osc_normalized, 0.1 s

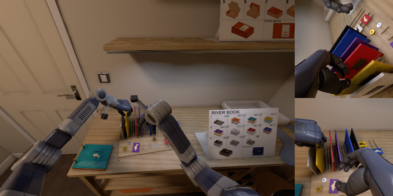R 499 -14 234, 7 50 -86, 88 -45 -18, 29, tips 15 25 125, 23 69 125, 7 69 125, -10 40 66, -21 39 60. L 643 75 178, 33 1 -94, -5 100 -1, 8, tips 15 -35 125, 24 -58 125, 6 -59 125, -10 -41 66, -21 -39 59. Base. Camera 123 -12 665, 82 -9 -57, -11 -99 0

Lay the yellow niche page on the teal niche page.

[-0.001, 0.004, 0.001, 0.000, 0.000, 0.000, 0.40, 0.000, 0.000, 0.000, 0.000, 0.000, 0.000, 0.000, 0.000, 0.000, 0.000, 0.000, 0.000, 0.000, 0.000, 0.000, -0.001, 0.005, 0.001, 0.000, 0.000, 0.000, 0.83, 0.000, 0.000, 0.000, 0.000, 0.000, 0.000, 0.000, 0.000, 0.000, 0.000, 0.000, 0.000, 0.000, 0.000, 0.000, 0.000, 0.000, 0.000]
